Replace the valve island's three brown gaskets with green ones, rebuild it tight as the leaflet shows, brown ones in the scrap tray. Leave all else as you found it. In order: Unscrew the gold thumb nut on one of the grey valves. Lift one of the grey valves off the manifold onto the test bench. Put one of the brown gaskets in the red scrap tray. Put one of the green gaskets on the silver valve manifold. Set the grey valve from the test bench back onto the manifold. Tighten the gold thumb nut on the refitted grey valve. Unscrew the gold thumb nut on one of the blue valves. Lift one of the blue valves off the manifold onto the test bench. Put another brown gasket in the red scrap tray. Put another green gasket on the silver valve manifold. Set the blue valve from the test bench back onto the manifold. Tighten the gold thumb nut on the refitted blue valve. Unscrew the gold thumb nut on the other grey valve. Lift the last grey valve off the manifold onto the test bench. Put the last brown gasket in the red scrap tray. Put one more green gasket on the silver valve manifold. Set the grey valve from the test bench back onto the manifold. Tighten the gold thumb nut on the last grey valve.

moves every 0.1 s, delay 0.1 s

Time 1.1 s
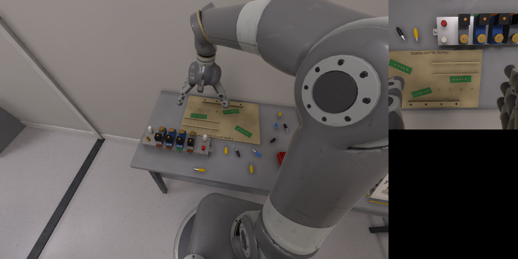C556 R507626369500600500403500522152t500408676i530590678m500590678r470590678e540530280

hold
Ri500503499r500503499
Ri500513494r500513494
Ri500521490r500521490
Ri500528482r500528482
Ri500521485r500521485
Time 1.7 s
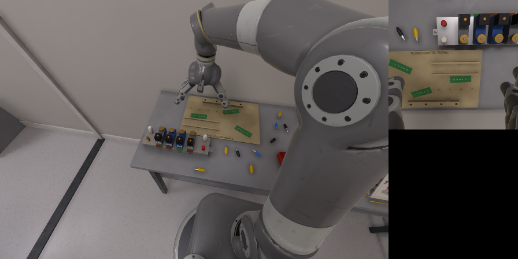C556 R507626369500600500403500522152t500408676i530606671m500590678r470606671e540530280

Ri500512490r500512490
hold
Ri500508494r500508494
Rt500501500i500507494m500499500r500507494
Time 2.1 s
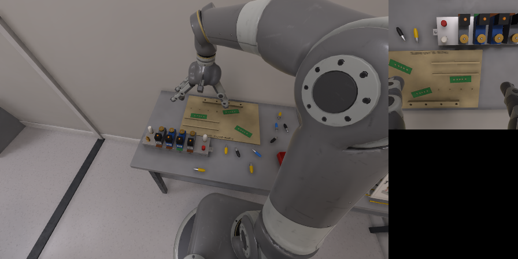C556 R507626369500600500403500522152t500407676i530618663m500590678r470618663e540530280

R497500499500503500500t500509500m500491500
R492500497500507500500t500512500m500488500
R484501494500514500500t500511500m500489500
R474501491500522500500t500503500m500501500
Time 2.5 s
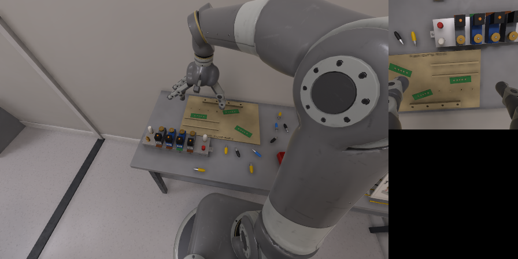C556 R504626368500600500405500530140t500416677i530625657m500580679r470625657e540530280

R466502488500528500500t500508502i500498502m500485503r500498502
R461502486500532500500t500500499i500499500m500497499r500499500
R459502485500535500500t500502499m500498499
R458502485500536500500t500501499i500501499m500504498r500501499
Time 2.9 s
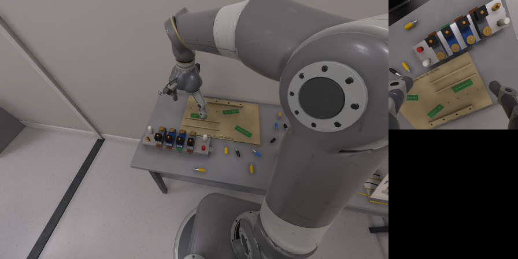C556 R489627362501600500428500569127t500421677i530622659m500571680r470622659e536530280

R458502485500536501500t500512502i500501499m500482502r500501499
R457501485500536501500t500501500i500505496m500499500r500505496
R458502485500536500500i500505496m500503499r500505496
R461502486501533500500
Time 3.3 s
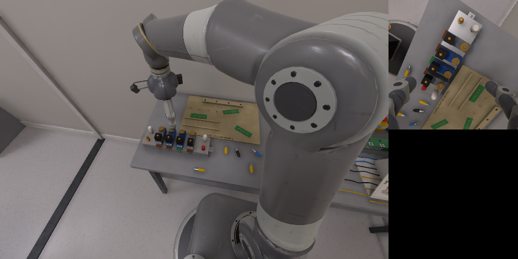C556 R470628355501600499476501597117t500426677i530621660m500567680r470621660e530531282

R468502488501527501500i500503497r500503497
R478500492500519501500
R488500496500511501500
R495500499500505501500
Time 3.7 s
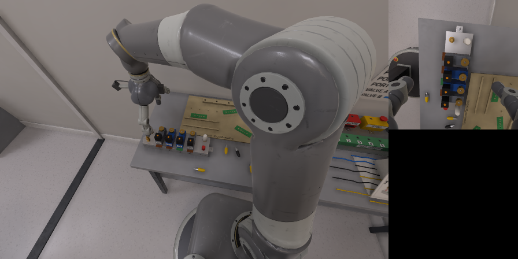C556 R457628350501600500513500599129t500422676i530625657m500575678r470625657e525533283

R499500499
hold
hold
Rt500501499m500499500
R501503501t500510499m500491500
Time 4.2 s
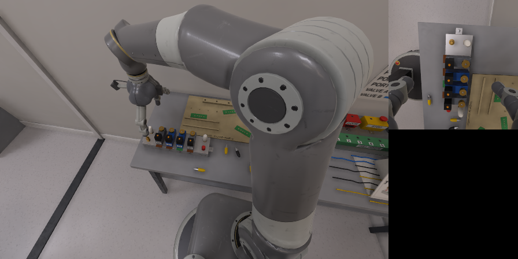C556 R457628350500600500516500599129t500422676i530625657m500575678r470625657e524533283

R501508502t500512500m500488500
R501515503t500511500m500488500
R502522504t500507500m500489500
R502528505t500505500m500495500
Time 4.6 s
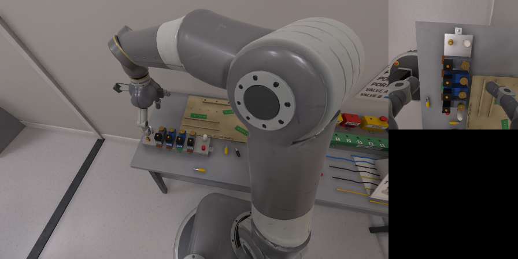C556 R457633351500600500516500599107t500433676i530625657m500563678r470625657e524534285

R502532506t500505500m500496500
R502533506t500498500i500499501m500494500r500499501
R502532505t500510501i500495504m500475499r500495504
R502526504t500503500i500500501m500499500r500500501
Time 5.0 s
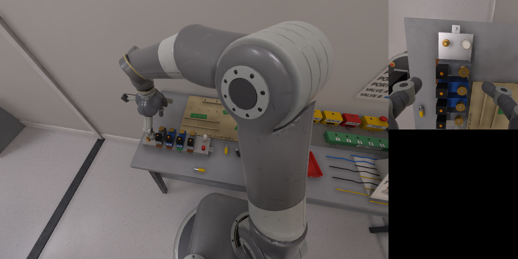C556 R458648354500600499516500599097t500436676i530625657m500556678r470625657e521536290

R502522502t500508500i500500501m500495500r500500501
R501519501t500500499i500503498m500513500r500503498
R500518500
R500514500
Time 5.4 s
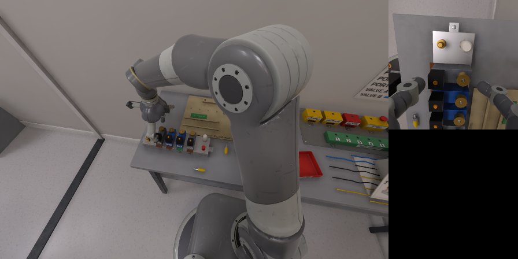C556 R458658355500600500515500599088t500441676i530624657m500552678r470624657e519539294

R500509500
R500504499
hold
hold
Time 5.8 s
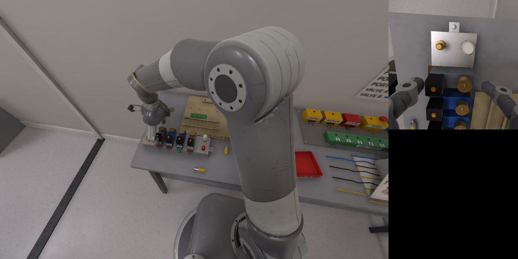C556 R458661354500600500516500599094t500440676i530625657m500557678r470625657e518540296

R501500500500501500500
hold
hold
R510499489
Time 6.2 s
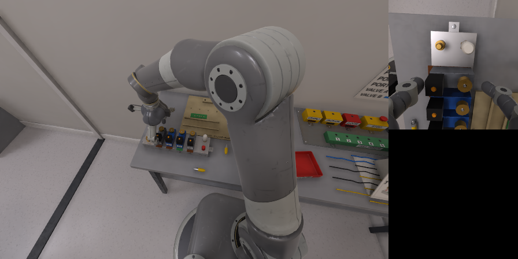C556 R458661354500600500516500599094t500440676i530625657m500557678r470625657e518540296

R516500478
R506499477
R489500484
R478501493
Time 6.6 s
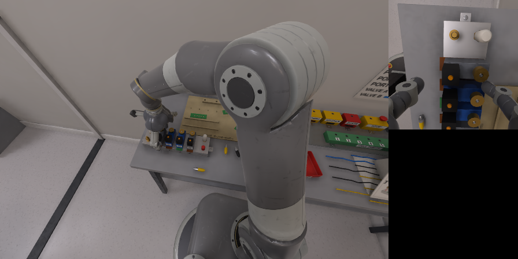C556 R461661347500600500516500599094t500440676i530625657m500558678r470625657e521537291

R474500496
R476501491m500490501
R483501487m500483502
R490501501m500480502
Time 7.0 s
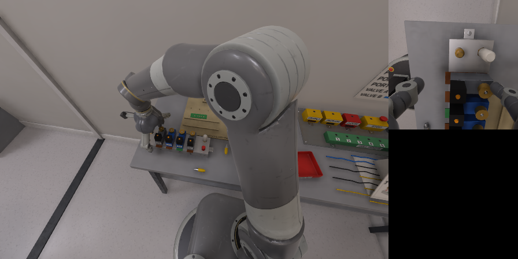C556 R453661345500600501517499599107t500441676i530625657m500571676r470625657e517538291

R498502521m500479501
R513502529m500490500
R528500521m500502500
R530498500m500506500
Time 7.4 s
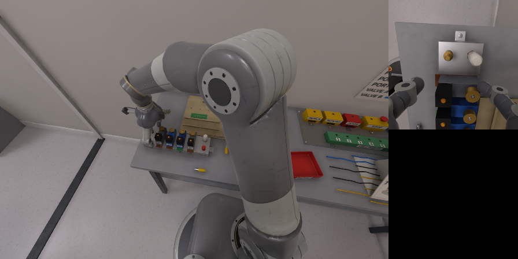C556 R455661352501600500516500599087t500440676i530625657m500550678r470625657e516541295

R523499483m500507500
R505500478
R488500483
R478500492
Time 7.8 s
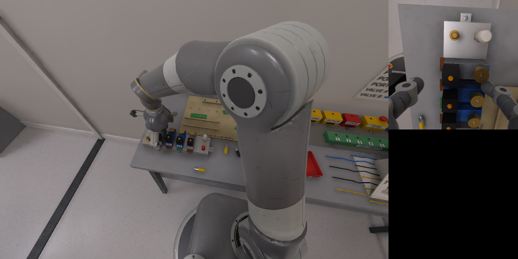C556 R461661347500600500516500599095t500440676i530625657m500558678r470625657e521537291

R474500497
R475501491m500490501
R483501487m500483501
R490501501m500479502
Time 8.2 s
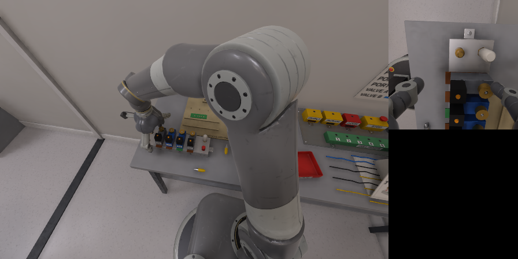C556 R453661344500600501517499599109t500440676i530625657m500572676r470625657e517538291

R498502521m500477501
R513502529m500486501
R528500521m500501500
R530498500m500507500
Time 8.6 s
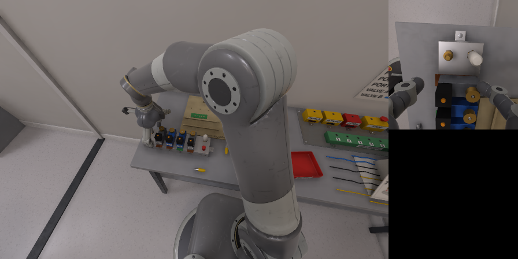C556 R455662352500600500516500599086t500440676i530625657m500549678r470625657e516541295

R522499483
R504500479m500505500
R488500483
R479500492
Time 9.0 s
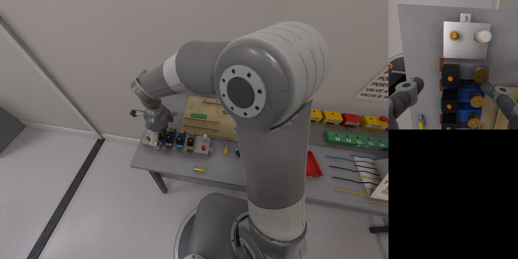C556 R461661347500600500517500599095t500440676i530625657m500558678r470625657e521537291

R474500497
R474500491m500490501
R482501486m500483501
R491501501m500479501
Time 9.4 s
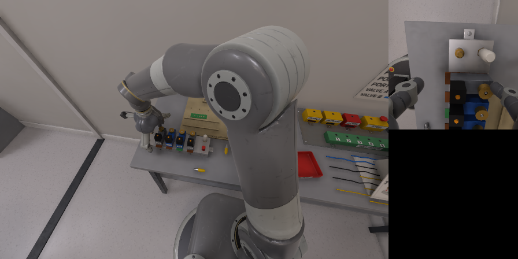C556 R452661344500600501517499599108t500440676i530625657m500572677r470625657e517538291

R499502522m500479501
R513501530m500491500
R526500523m500502500
R521498511m500506500
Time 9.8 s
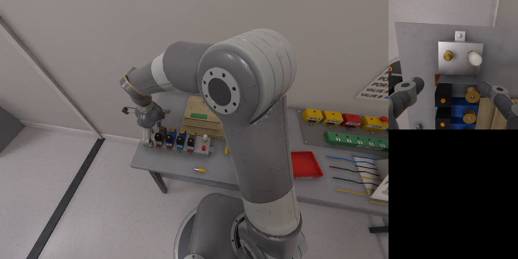C556 R455661352500600500516500599087t500440676i530625657m500550678r470625657e516541295

Rm500507500
hold
hold
R511500489
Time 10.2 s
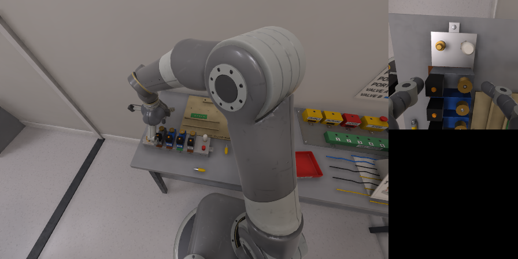C556 R458661354500600500516500599094t500440676i530625657m500557678r470625657e518540296

R517500478
R505499477
R488500483
R478501492
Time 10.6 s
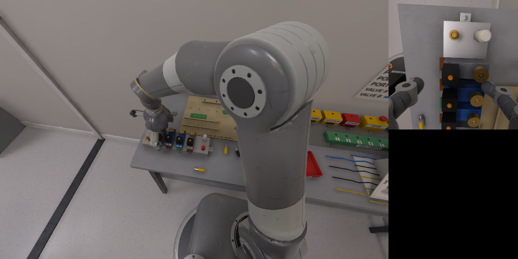C556 R461661347500600500516500599095t500440676i530625657m500558678r470625657e520537291

R474500497
R475500491m500489501
R482501486m500483502
R491501501m500479502
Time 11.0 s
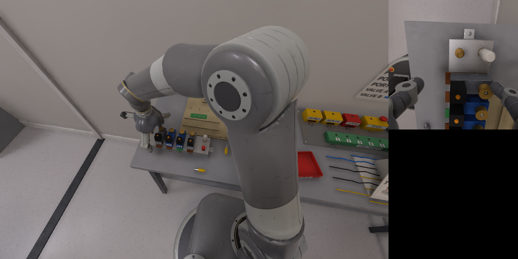C556 R452661344500600501517499599108t500440676i530625657m500572676r470625657e517538291

R499502522m500479502
R514501530m500490500
R528500521m500502500
R530499499m500506500
